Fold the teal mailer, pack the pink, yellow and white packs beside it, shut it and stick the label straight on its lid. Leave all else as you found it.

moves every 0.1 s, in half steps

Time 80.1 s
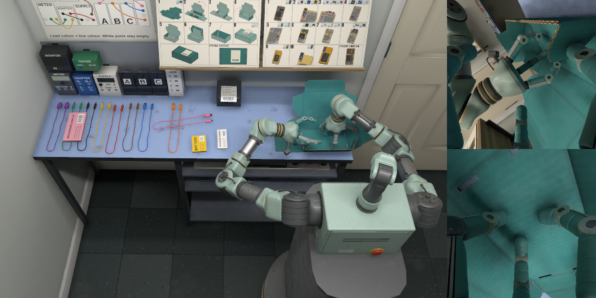C555 R615900548500600504414502449039t500473644i526515642m479512644e667859502 L588878534594534507466594498114t500565647i556468647m444467647e497875472

Rt500493502i501501503m493504502 L475496512508502498500t500498500
Ri502502503m493505502 L442492523521502495500t500498500
Rt500493503i503502504m493504503 L423494538540504492500
L422498549559504488500t500501500
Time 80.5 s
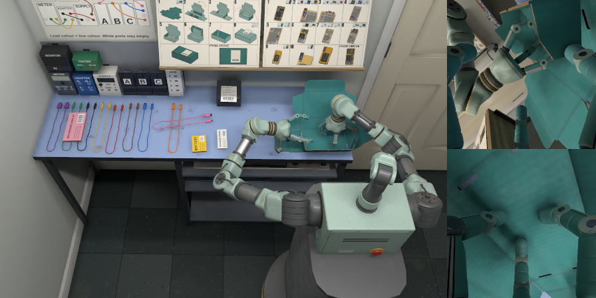C555 R615900548500600505414502449042t500471644i527515642m476514644e667859502 L578877538595530511469594514113t500564647i556468647m444467647e494874470

Rt500493502i503503504m493504502 L426508562560506489500
Rt500493502 L433516573550504491500
L442526587530502496500
Ri503503504 L456532594
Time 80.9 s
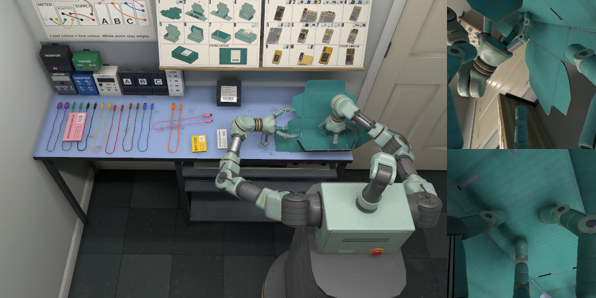C555 R615900548500600505414502449044t500470644i528515643m474515644e667859502 L566880552597521516475588540114t500565647i556468647m444467647e496874473

L483532591
Rm495503502 L512528575
L541518542
L553508508
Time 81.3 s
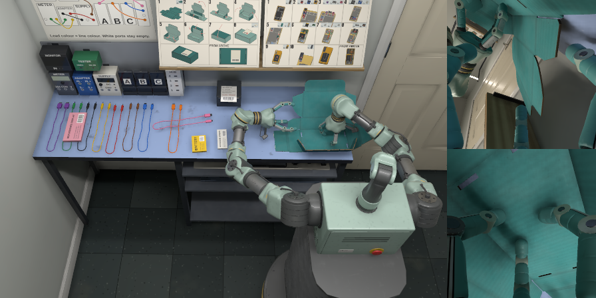C555 R615900548500600504414502449044t500470644i528515643m474515644e667859502 L569884564597521515475588540114t500565647i556468647m444467647e507870484

L544494474
L529482450
L524472443e470530454
L532470445
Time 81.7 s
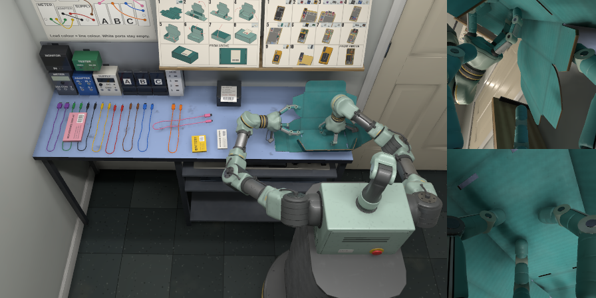C555 R615900548500600505414502449045t500470644i528514643m474515644e667859502 L574882555596521516474588540114t500566647i556468647m444467647e503875479

Rm495503502 L546472457
Rt500494502 L558478468
L563488484t500498500
L558496497
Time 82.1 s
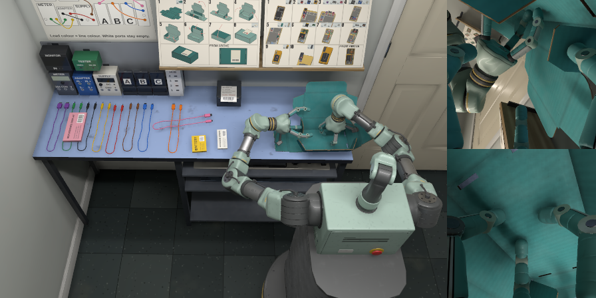C555 R615900548500600505414502449045t500470644i528515643m474515645e667859502 L584878550596521516474588540115t500566647i556468647m444467647e503878476

L538500505t500497500
L514498503
L476496494
L442492485
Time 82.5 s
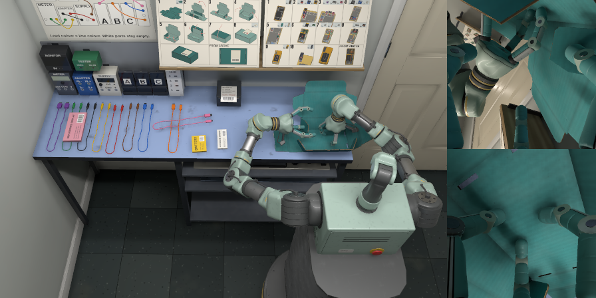C555 R615900548499600505414502449045t500470644i528515643m474515645e667859502 L584878550596521516474588540113t500564647i556468647m444467647e505878477

L416492475
L407496470499500502500
L415502477487500516500t500501500
L428506486471496532500
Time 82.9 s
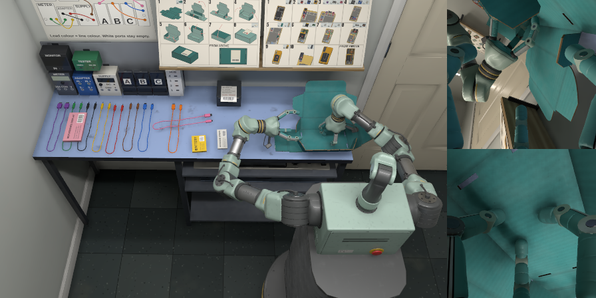C555 R615900548500600505414502449045t500470645i528514643m474515645e667859502 L568878545595527515469588536113t500564647i556468647m444467647e494875470

L438510496458494548500
L443518501451492558500
L442524503449492561500
L445526505451494558500
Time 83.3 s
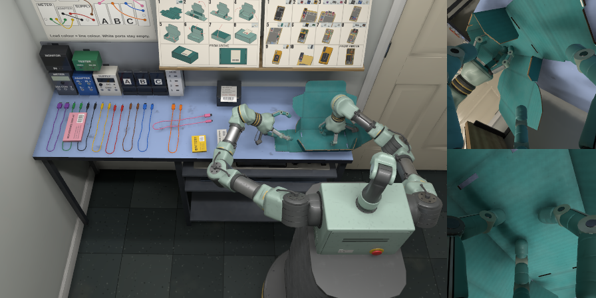C555 R615900548500600505414502449045t500470644i528514643m474515645e667859502 L559882545582556508443581512114t500565647i556468647m444467647e488860475

L460518503468496539500
L483508502484498521500
hold
hold
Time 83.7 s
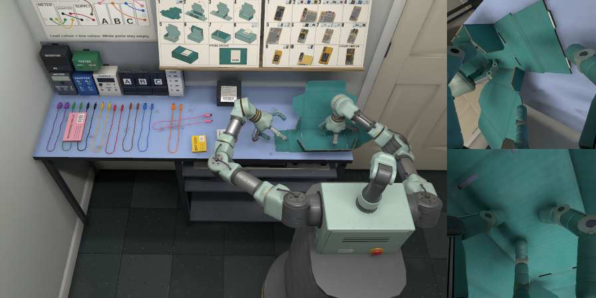C555 R615900548500600505414502449045t500470644i528515643m474515645e667859502 L553885545570571500429570500114t500565647i556468647m444467647e489853479

L502500501500500500500
L506502501500500504500
L522522501499500527500
L541540499499500552500
L546540500499500547500
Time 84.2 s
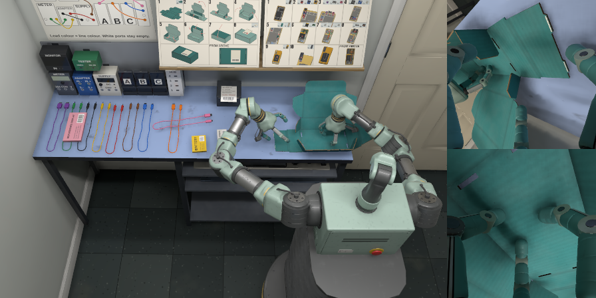C555 R615900548500600505414502449045t500470645i528514643m474515645e667859502 L556889545560580500420560500114t500565647i556468647m444467647e492851482

L538528502501500528500
L526514503
L522506501
L523502499
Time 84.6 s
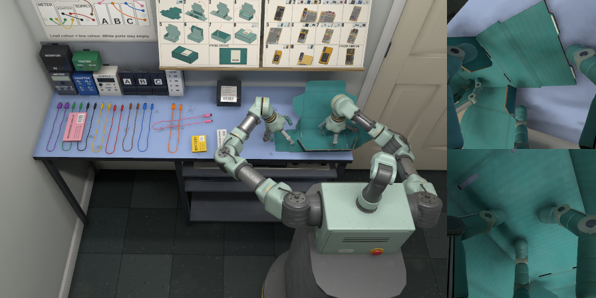C555 R615900548500600505414502449045t500470645i528515643m474515645e667859502 L561892545550587501413550500114t500565647i556468647m444467647e495850486

L523500499500500496500
L507490499500500475500
L488482501498500453500
L470476500498500436500
